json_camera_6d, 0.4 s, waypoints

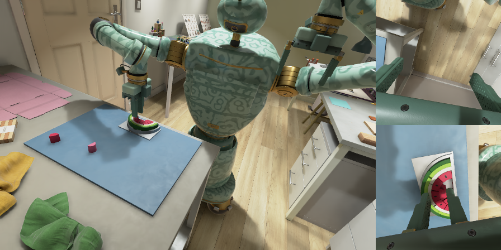R -188 -49 713, -14 82 55, 36 -47 80, 27. L 331 -145 559, -15 82 55, 93 30 -20, 110. Base. Camera 1218, 15 -82 -55
{"right": {"position": [-0.188, -0.049, 0.713], "rotation": [-0.923, -0.311, 0.227, 0.358, -0.474, 0.805], "gripper": 0.027}, "left": {"position": [0.331, -0.145, 0.559], "rotation": [0.335, -0.484, 0.808, 0.931, 0.302, -0.205], "gripper": 0.110}, "base": [0.000, 0.000, 0.000]}

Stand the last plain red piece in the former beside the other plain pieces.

{"right": {"position": [-0.225, -0.045, 0.691], "rotation": [-0.960, 0.018, -0.280, -0.240, -0.566, 0.788], "gripper": 0.027}, "left": {"position": [0.331, -0.144, 0.559], "rotation": [0.335, -0.484, 0.808, 0.931, 0.302, -0.205], "gripper": 0.110}, "base": [0.000, 0.000, -0.001]}
